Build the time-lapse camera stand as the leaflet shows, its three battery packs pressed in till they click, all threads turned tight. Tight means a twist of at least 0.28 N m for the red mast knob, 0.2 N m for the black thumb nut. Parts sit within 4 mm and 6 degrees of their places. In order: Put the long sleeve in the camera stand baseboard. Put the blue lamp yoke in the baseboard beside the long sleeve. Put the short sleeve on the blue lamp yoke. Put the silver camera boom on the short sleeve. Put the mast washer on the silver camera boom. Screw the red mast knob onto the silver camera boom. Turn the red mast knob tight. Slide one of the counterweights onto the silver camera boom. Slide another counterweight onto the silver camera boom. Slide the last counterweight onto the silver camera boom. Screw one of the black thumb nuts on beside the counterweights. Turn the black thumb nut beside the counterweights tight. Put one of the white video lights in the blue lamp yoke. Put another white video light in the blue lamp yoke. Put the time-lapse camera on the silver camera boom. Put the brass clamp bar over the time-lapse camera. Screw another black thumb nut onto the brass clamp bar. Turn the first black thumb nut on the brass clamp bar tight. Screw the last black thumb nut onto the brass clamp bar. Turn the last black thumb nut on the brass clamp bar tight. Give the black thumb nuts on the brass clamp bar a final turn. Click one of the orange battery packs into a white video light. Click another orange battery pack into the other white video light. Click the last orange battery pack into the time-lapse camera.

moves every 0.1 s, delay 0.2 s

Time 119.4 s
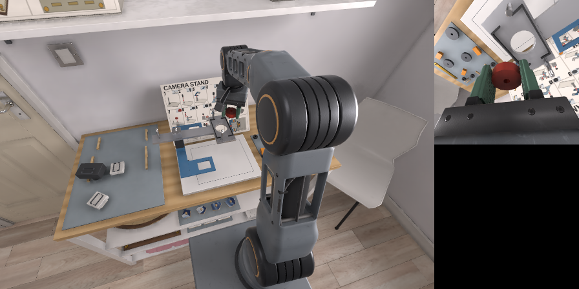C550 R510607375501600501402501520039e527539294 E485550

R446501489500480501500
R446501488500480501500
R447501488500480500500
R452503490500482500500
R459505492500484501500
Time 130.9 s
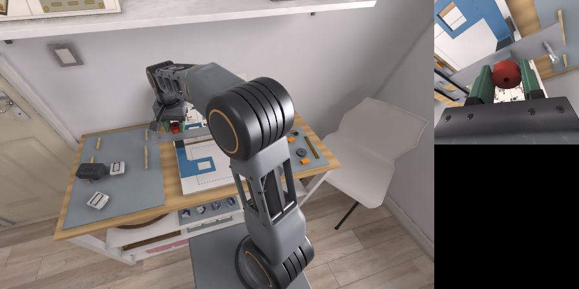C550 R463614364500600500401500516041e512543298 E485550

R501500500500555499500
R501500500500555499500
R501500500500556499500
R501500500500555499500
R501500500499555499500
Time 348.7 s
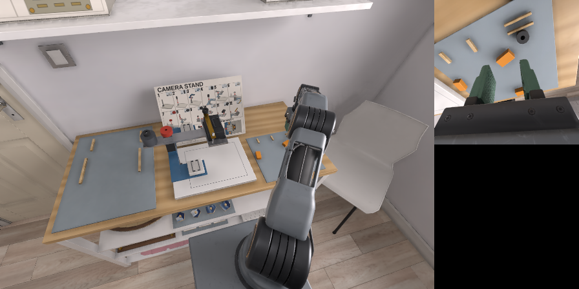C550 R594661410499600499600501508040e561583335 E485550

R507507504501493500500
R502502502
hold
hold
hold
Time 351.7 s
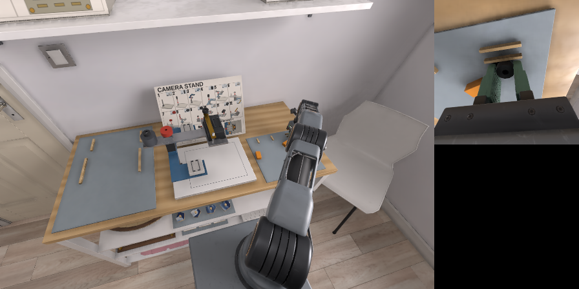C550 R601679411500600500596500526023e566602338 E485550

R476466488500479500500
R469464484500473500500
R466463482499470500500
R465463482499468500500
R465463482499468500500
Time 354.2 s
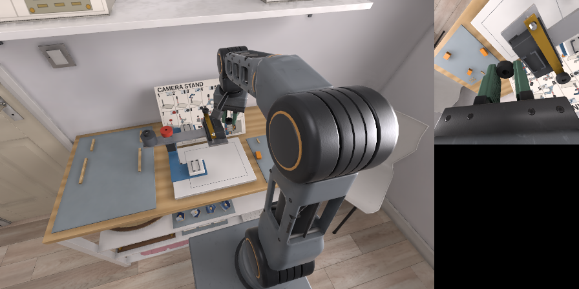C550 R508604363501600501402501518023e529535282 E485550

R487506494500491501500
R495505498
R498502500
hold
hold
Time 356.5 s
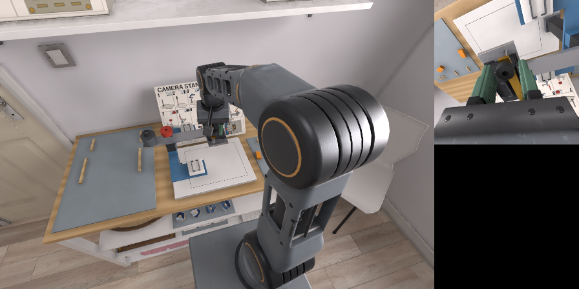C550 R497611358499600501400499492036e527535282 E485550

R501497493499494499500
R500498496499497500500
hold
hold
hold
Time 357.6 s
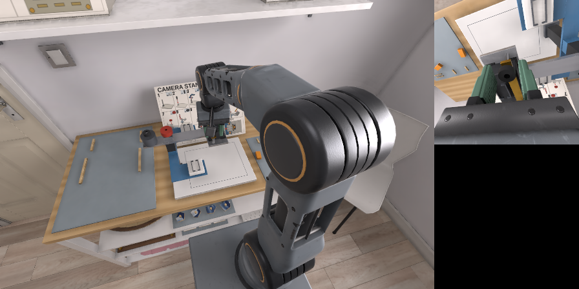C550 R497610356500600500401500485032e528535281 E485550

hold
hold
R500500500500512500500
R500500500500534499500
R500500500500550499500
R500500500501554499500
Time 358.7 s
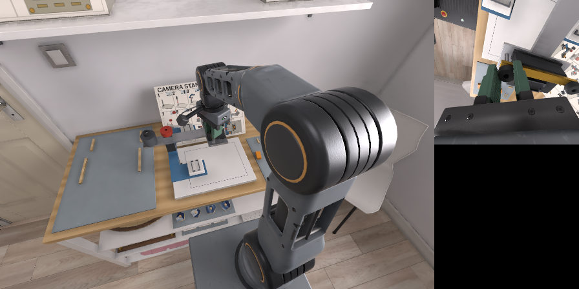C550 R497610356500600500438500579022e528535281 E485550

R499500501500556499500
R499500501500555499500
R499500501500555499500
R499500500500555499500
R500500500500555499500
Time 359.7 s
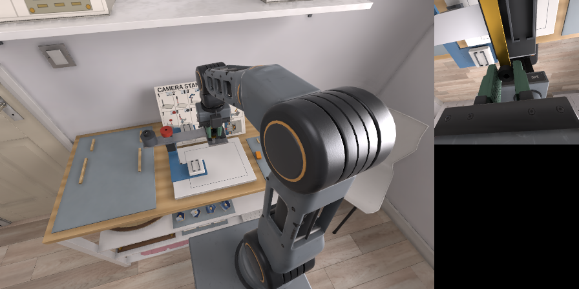C550 R497611356500600499599500516022e528535281 E485550

R500500500500555499500
R500500500500555499500
R501500500500555498500
R501500500500555498500
R501500500500555499500
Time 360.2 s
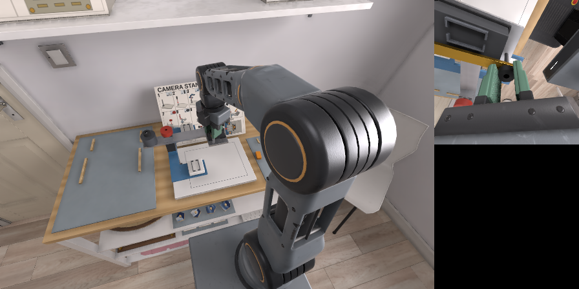C550 R497611356500600500564500423022e528535281 E485550

R501500500500555499500
R501500499500555499500
R501500499500555499500
R501500499500555499500
R501500500500543499500
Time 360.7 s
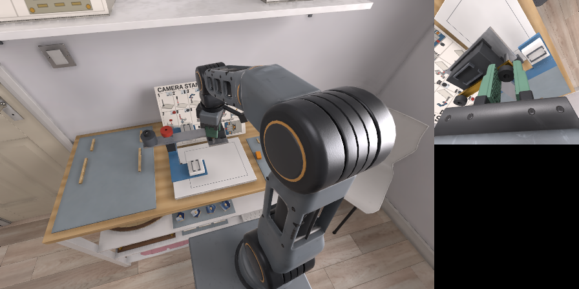C550 R497611356500600500467500406022e528535281 E485550

R501500500500521499500
hold
hold
R501500500500500499514
hold
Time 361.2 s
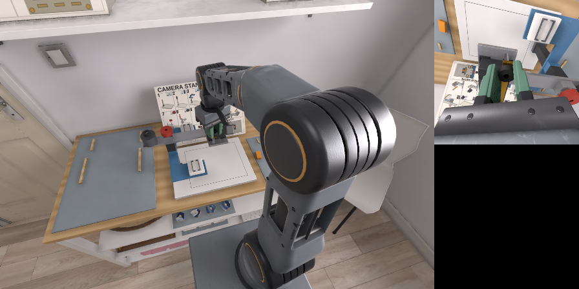C550 R497611356500600500419500441022e528535281 E485550

hold
hold
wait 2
R499500500500496500500
R500500500500477500500
R500500500500456501500
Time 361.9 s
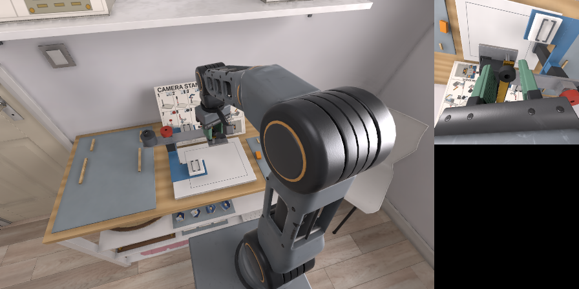C550 R497611356501600500419501441036e528535281 E485550

R500500500499447501500
R500500500499445500500
R500500500500445500500
R500500500500445501500
R500500500500445501500
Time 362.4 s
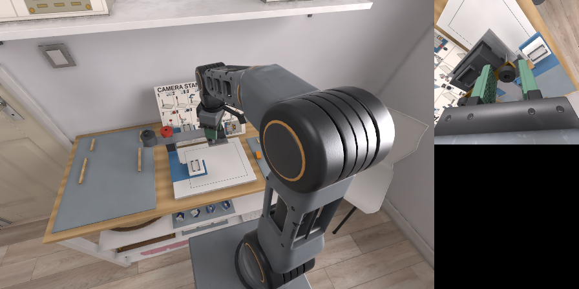C550 R497611356501600500481500402036e527535281 E485550

R500500500500445501500
R500500500500445501500
R500499500499445500500
R500500500499445500500
R500500500500445501500
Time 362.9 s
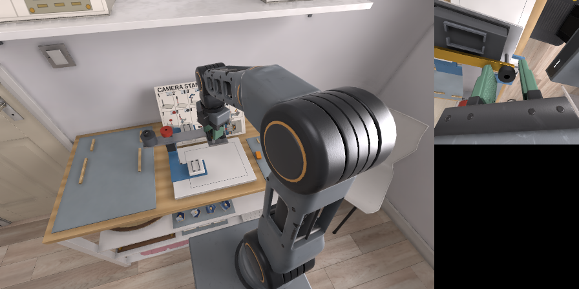C550 R497611356500600500575500434036e528535281 E485550

R500500500500445501500
R500500500500445500500
R500500500500445500500
R500500500500445501500
R501500500500445501500
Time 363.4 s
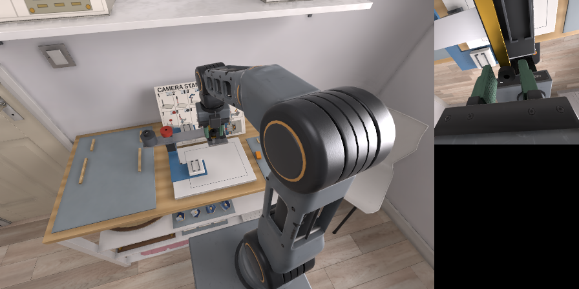C550 R497611356501600500595499531036e528535281 E485550

R500500500500445500500
R500500500500445500500
R500500500499445500500
R500500500499445500500
R500500500500445501500
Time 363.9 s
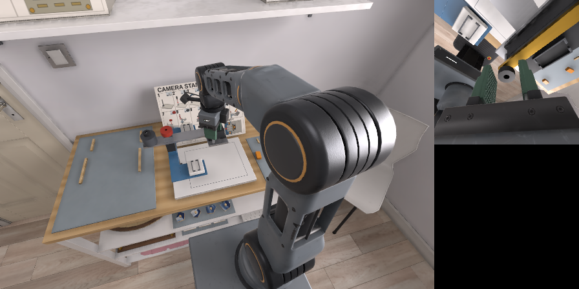C550 R497611356500600500522500598036e528535281 E485550

R500500500500445501500
R500500500500445501500
R500500500500445501500
R500500500500445500500
R500499500500445500500
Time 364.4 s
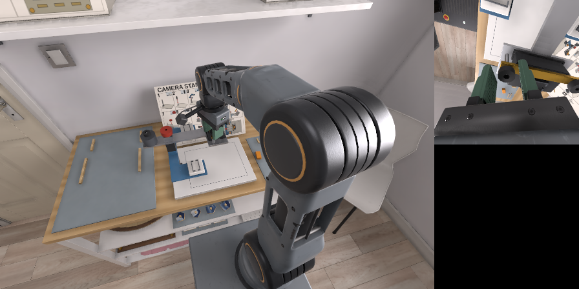C550 R497611356500600500427500569036e528535281 E485550

R500500500500449501500
R501500500500468501500
hold
hold
hold
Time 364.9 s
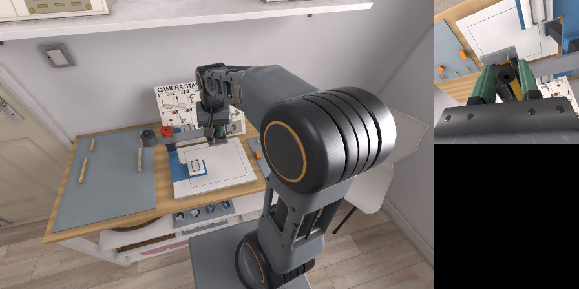C550 R497611356500600500401500486036e528535281 E485550

R500500500500500500479
hold
hold
hold
hold
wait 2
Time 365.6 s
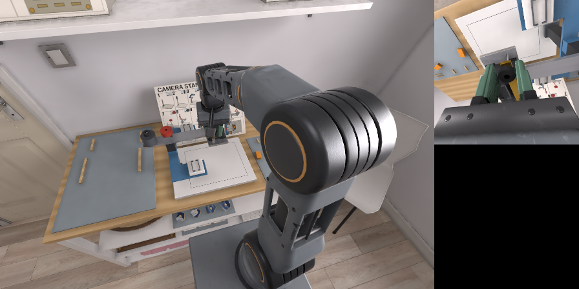C550 R497611356500600500401500485025e528535281 E485550

hold
R500500500500513499500
R500500500500535499500
R500500500500549499500
R500500500500554499500
R500500500500555499500
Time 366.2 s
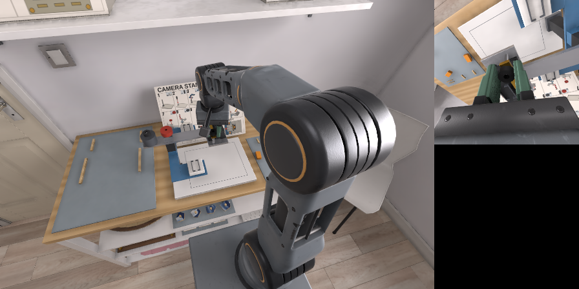C550 R497611356500600500400500509024e528535281 E485550

R500500500500555499500
R500500500500555499500
R500500500500555499500
R500500500500555499500
R500500500500555499500
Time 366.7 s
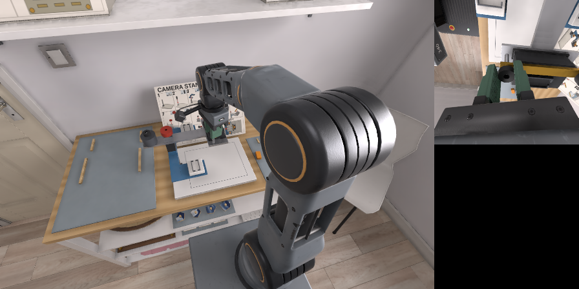C550 R497611356500600500456500590024e528535281 E485550

R500500500500555499500
R500500500500555499500
R500500500500555499500
R500500500500555499500
R500500500501555499500
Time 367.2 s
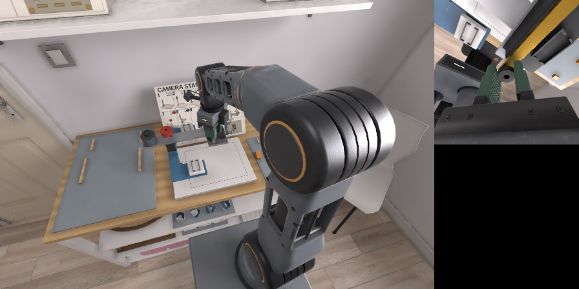C550 R497611356501600500555500584024e528535281 E485550

R500500500501555499500
R500500500501555499500
R500500500500555499500
R500500500500555499500
R500500500500555499500
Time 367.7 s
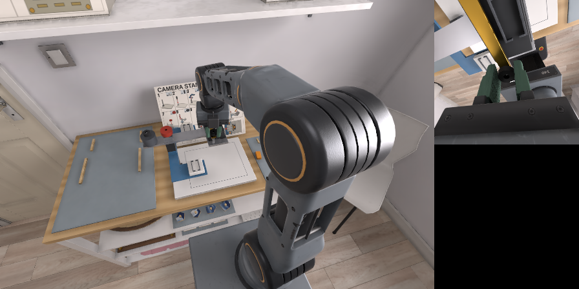C550 R497611356500600500600500496024e528535281 E485550

R500500500501555499500
R500500500500555499500
R500500500500555499500
R500500500500555499500
R500500500500555499500
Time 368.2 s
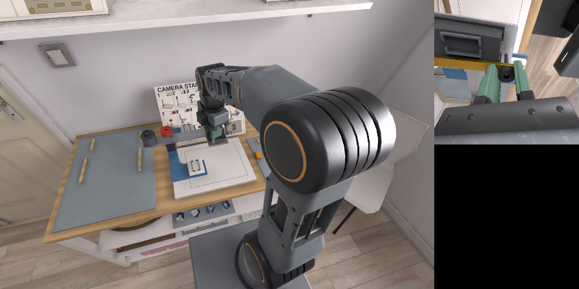C550 R497611356500600500547500412024e528535281 E485550

R500500500500555499500
R500500500500555499500
R500500500501555499500
R500500500501543499500
R500500500500521500500
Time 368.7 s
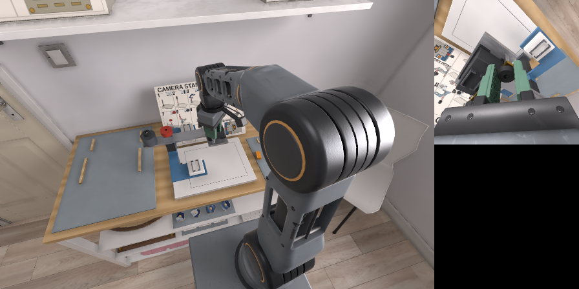C550 R497611356500600499448500414024e528535281 E485550

hold
hold
R500500500500500500513
hold
hold
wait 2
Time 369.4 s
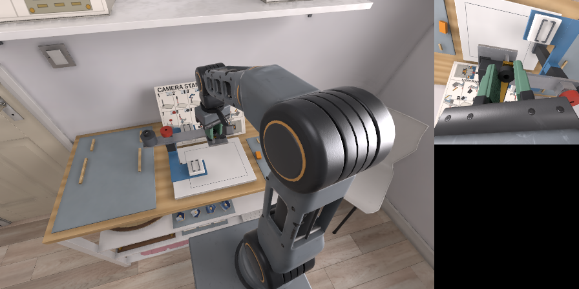C550 R497611356500600500419500441024e528535281 E485550

hold
R500500500500496500500
R500500500500477500500
R500500500500456500500
R500500500500447501500
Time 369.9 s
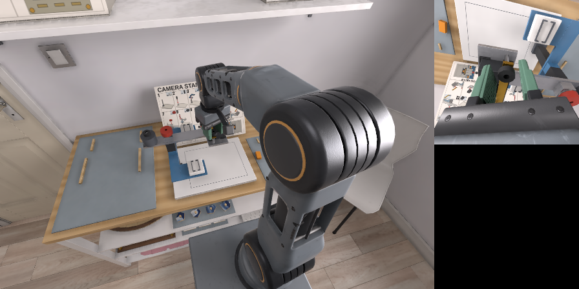C550 R497611356500600500421500439037e528535281 E485550

R500500500500445501500
R501500500500445501500
R500499500500445500500
R500499500500445500500
R500500500499445501500
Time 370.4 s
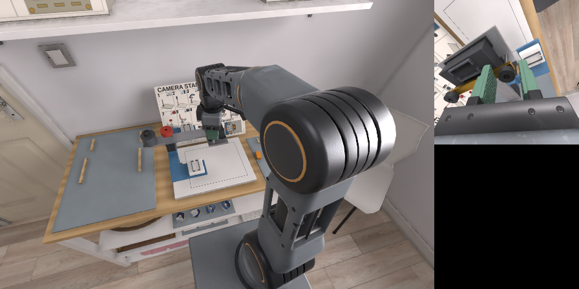C550 R497611356500600500502500400037e528535281 E485550

R500500500499445501500
R500500500500445500500
R500500500500445500500
R500500500500445501500
R500500500499445501500
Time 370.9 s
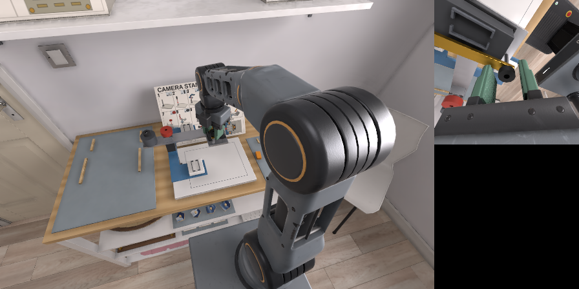C550 R497611356501600500587499451037e528535281 E485550

R500500500500445500500
R500500500500445500500
R500500500500445501500
R500500500499445501500
R501500500500445500500
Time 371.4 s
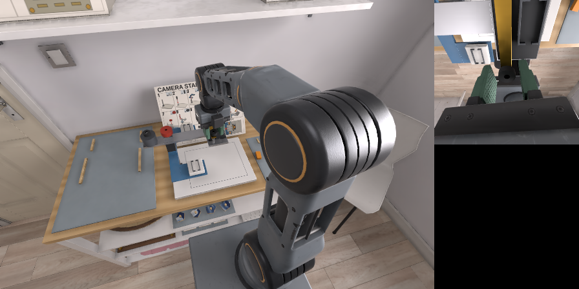C550 R497611356501600500587499550037e528535281 E485550

R500500500500445500500
R500500500500445501500
R500500500500445501500
R500500500500445500500
R500500500500445500500
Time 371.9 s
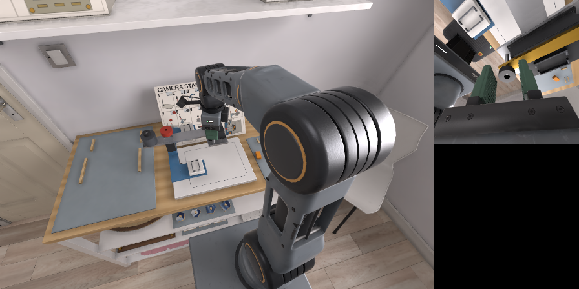C550 R497611356500600500501500600037e528535281 E485550

R500500500499445501500
R500500500499445501500
R500500500500445501500
R500500500500445500500
R500500500500449500500
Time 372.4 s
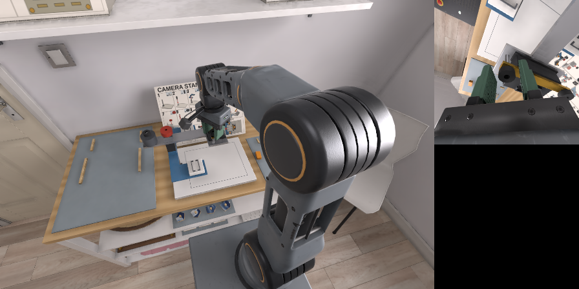C550 R497611356500600499415501552037e527535281 E485550

R500500500500468501500
hold
R501499500500499500500
hold
R500500500500500500479
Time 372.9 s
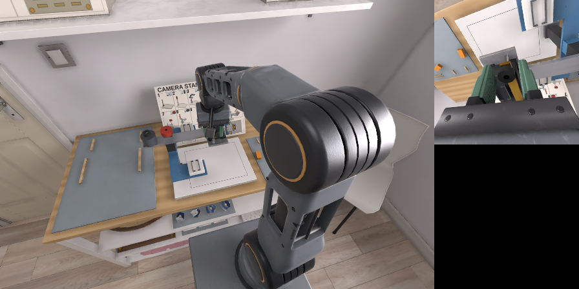C550 R497611356500600500401500485037e528535281 E485550

hold
hold
hold
hold
hold
R500500500500504500500
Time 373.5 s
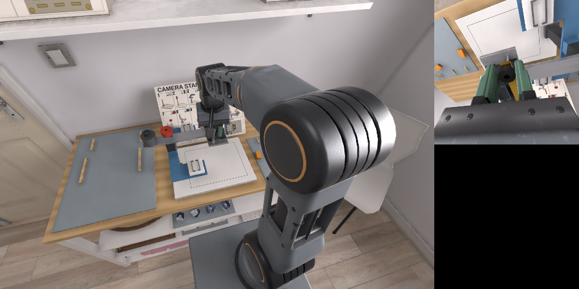C550 R497611356500600500401500485024e528535281 E485550

R500500500500523500500
R500500500500543499490
R500500500500553499500
R500500500501555499500
R500500500501555499500
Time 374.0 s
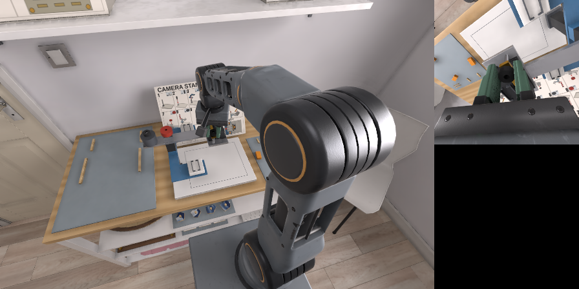C550 R497611356500600500402500519024e528535281 E485550

R500500500500555499500
R500500500500555499500
R501500500500555499500
R501500500500555500500
R501500500500555500500
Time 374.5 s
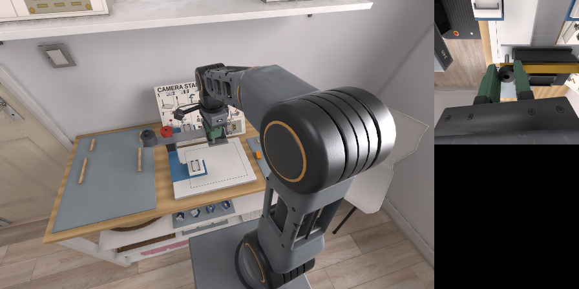C550 R497611356501600500466500594023e528535281 E485550

R501500500500555499500
R501500500500555499500
R500500500500555499500
R500500500500555499500
R500500500500555499500
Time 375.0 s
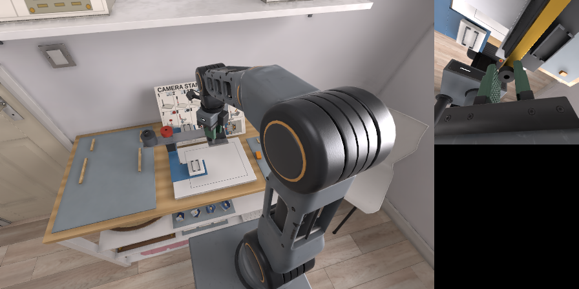C550 R497611356500600500563500577023e528535281 E485550

R500500499500555499500
R500500499500555499500
R500500500500555498500
R500500500500555498500
R500500500500555499500
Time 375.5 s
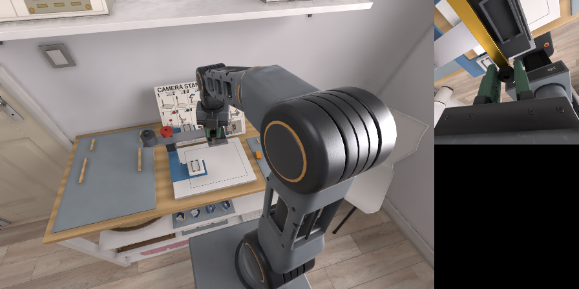C550 R497611355500600500599500485023e528535281 E485550

R500500500500555499500
R500500500500555499500
R500500500500555499500
R500500500501555500500
R500500500501555499500
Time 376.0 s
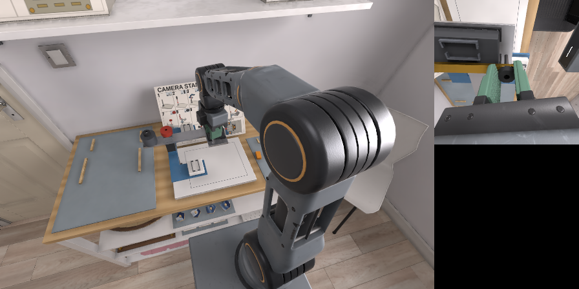C550 R497611355501600500538499407023e528535281 E485550

R500500500500555499500
R500500500500555499500
R500500500501551499500
R500500500501532499500
R500500500500512500500
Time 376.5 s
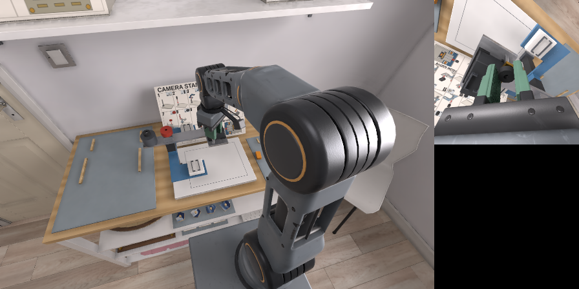C550 R497611355500600499440500420023e528535281 E485550

hold
hold
R500500500500500500513
hold
hold
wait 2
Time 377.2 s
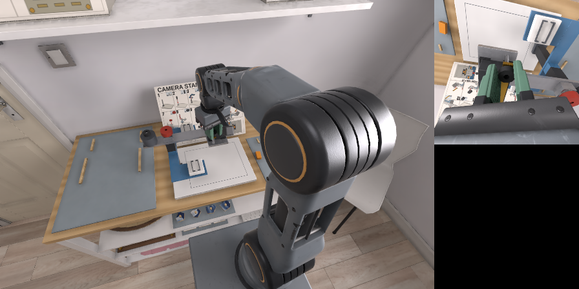C550 R497611355500600500419500441023e528535281 E485550

hold
R500500500500496500500
R500500500500477500500
R500500500500456500500
R500500500500447501500
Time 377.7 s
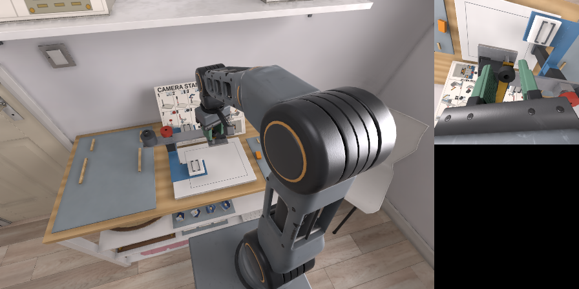C550 R497611355500600500423500436036e528535281 E485550

R500500500500445501500
R500500500500445501500
R500500500500445500500
R500500501500445500500
R500500500499445501500
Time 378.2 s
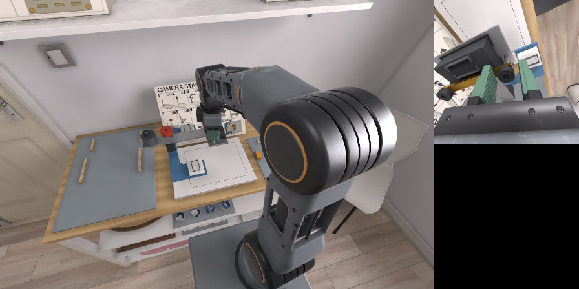C550 R497611355500600500512500401036e528535281 E485550

R500500500499445501500
R500500500500445501500
R500499500500445500500
R500499500500445500500
R500500500500445501500
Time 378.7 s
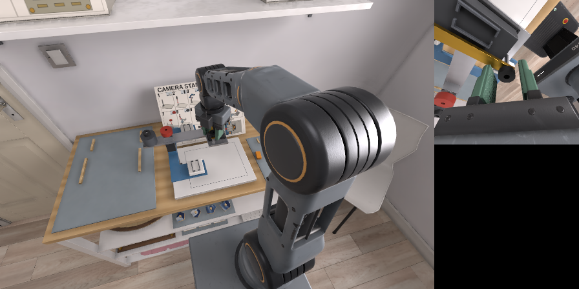C550 R497611355500600500592500460036e528535281 E485550

R500500500500445501500
R501500500500445500500
R500500500500445500500
R500500500499445500500
R500500500499445500500
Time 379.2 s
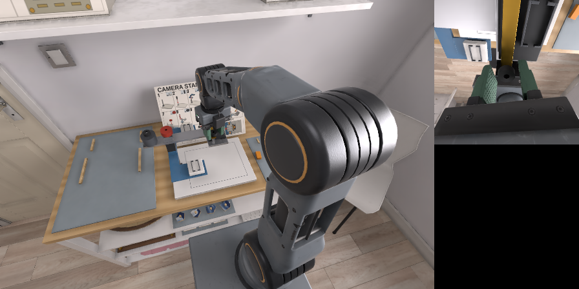C550 R497611355501600500581499558036e528535281 E485550

R500500500500445501500
R500500500500445501500
R500500500500445501500
R500500500500445500500
R500500500500445500500
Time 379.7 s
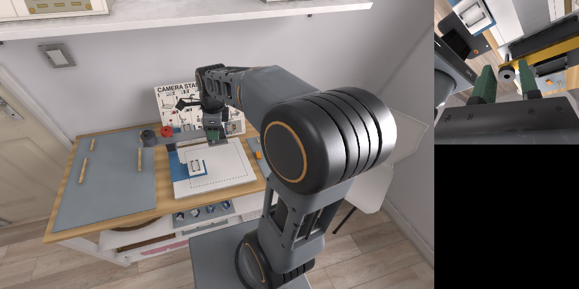C550 R497611355500600500491500600036e528535281 E485550

R500500500500445501500
R500500500499445501500
R501500500500446500500
R500500500500445500500
R500500500500449501500
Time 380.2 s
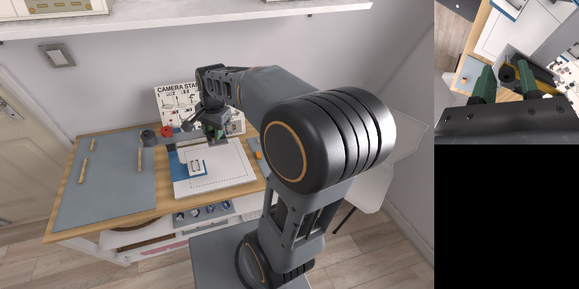C550 R497611355500600500410501543036e528535281 E485550

R500500501500468501500
hold
hold
hold
R500500500500500500479
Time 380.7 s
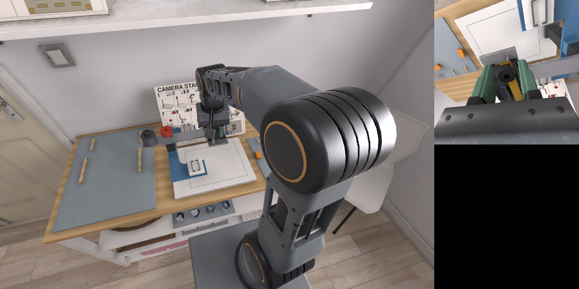C550 R497611356500600500401500485036e528535281 E485550

hold
hold
hold
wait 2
R500500500500512500500
R500500500500534499500
